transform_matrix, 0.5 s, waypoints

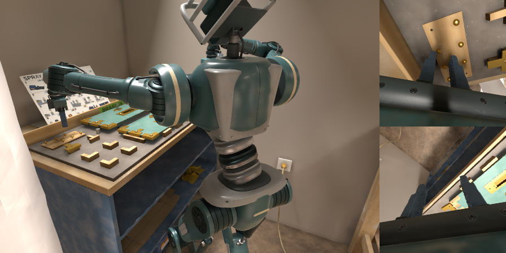R 359 -138 228, 0 0 -100, 0 100 0, 60. L 526 527 87, -1 0 -100, -99 -10 1, 24. Base. Camera -559 439 461, 83 -41 -39, -44 -90 -1
right matrix: -1.000 -0.003 -0.002 0.359 -0.003 1.000 -0.005 -0.138 0.002 -0.005 -1.000 0.228; gripper: 0.060
left matrix: 0.101 -0.995 -0.013 0.526 -0.995 -0.101 0.005 0.527 -0.006 0.012 -1.000 0.087; gripper: 0.024
base: 0.000 0.000 0.000

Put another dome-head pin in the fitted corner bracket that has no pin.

right matrix: -1.000 -0.003 -0.002 0.359 -0.003 1.000 -0.004 -0.139 0.002 -0.004 -1.000 0.228
left matrix: 0.106 -0.994 -0.004 0.531 -0.994 -0.106 0.014 0.535 -0.014 0.003 -1.000 0.079
